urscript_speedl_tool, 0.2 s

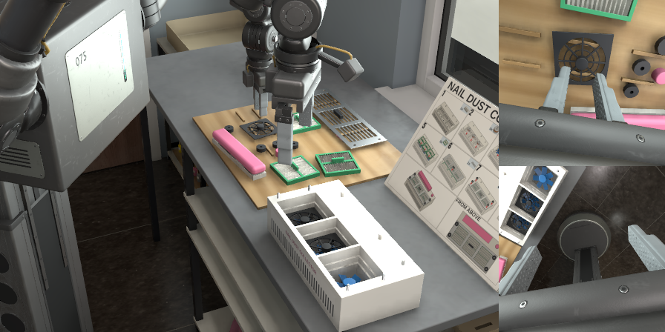R 64 554 942, 0 100 0, -31 0 -95, 110. L 18 907 1696, 0 100 0, 33 0 -94, 30. Base. Camera 988, -1 54 84, 100 1 0

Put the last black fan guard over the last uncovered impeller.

speedl(in_tool([0.000, 0.000, 0.000, 0.00, 0.00, 0.00]), a=5) # right
rq_move(0) # right
speedl(in_tool([-0.002, 0.000, 0.023, 0.00, 0.00, 0.00]), a=5) # left
rq_move(185) # left
set_base([0.000, 0.000, 0.00])
